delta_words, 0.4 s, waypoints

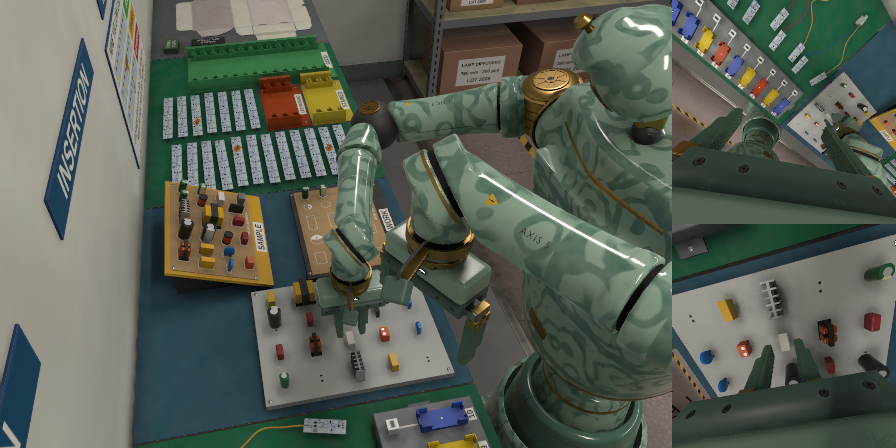R 20 885 688, 0 100 0, -98 0 -20, 29. L 102 572 454, 0 100 0, -66 0 75, 110. Base. Camera 931, -1 68 74, 100 1 0

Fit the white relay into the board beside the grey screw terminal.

R down 26 tipaway 0 L right 0 B500500500
